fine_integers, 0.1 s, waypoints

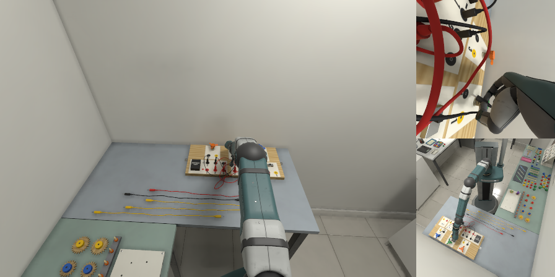R 771 -340 62, 21 -65 -73, 95 31 0, 1, tips 19 35 106, 19 56 108, 7 45 63. Base. Camera 19 141 873, 72 -29 -63, -37 -93 0
77104,-34018,6181,14533,20030,-5732,72,1900,3481,10607,1851,5619,10792,654,4487,6272,0,0,0

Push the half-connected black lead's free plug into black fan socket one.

77320,-33933,5504,13634,20715,-6511,141,1971,3956,10396,1909,5114,10510,655,4468,6329,3,0,3
